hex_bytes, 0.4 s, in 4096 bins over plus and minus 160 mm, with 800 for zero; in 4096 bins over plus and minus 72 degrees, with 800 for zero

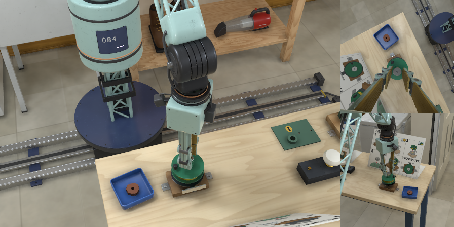R 39 916 667, 0 100 0, 31 0 95, 39. Camera 1052, -1 75 67, 100 1 0

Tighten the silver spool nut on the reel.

8037F9808802800418C76
